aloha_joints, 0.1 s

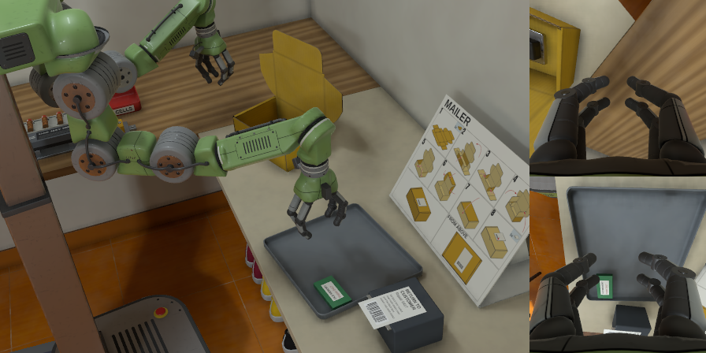R joints 33 -5 80 33 54 -139 17, 466 -445 111, 0 1 -100, 100 6 0, 59, tips 19 -37 147, 18 37 146, -18 38 146, -18 -37 146. L joints 9 -14 83 50 61 -150 -5, 512 268 152, 9 2 -100, -55 84 -3, 24, tips 19 20 147, 18 -20 146, -18 -19 146, -18 20 146. Torso joints 694. Base. Camera -62 -1528 1134, 29 75 -59, 90 -42 -10
[0.159, -0.251, 1.445, 0.876, 1.068, -2.611, -0.079, 0.19, 0.019, 0.020, 0.147, 0.018, -0.020, 0.146, -0.018, -0.019, 0.146, -0.018, 0.020, 0.146, 0.578, -0.089, 1.394, 0.580, 0.940, -2.426, 0.294, 0.47, 0.019, -0.037, 0.147, 0.018, 0.037, 0.146, -0.018, 0.038, 0.146, -0.018, -0.037, 0.146, 0.694, 0.000, 0.000, 0.000]

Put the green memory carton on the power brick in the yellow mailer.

[0.158, -0.250, 1.444, 0.876, 1.067, -2.611, -0.079, 0.19, 0.018, 0.021, 0.146, 0.018, -0.021, 0.146, -0.018, -0.020, 0.147, -0.018, 0.020, 0.147, 0.703, 0.026, 1.290, 0.556, 0.909, -2.389, 0.167, 0.47, 0.019, -0.037, 0.147, 0.018, 0.038, 0.146, -0.018, 0.038, 0.146, -0.018, -0.038, 0.146, 0.694, 0.000, 0.000, 0.000]
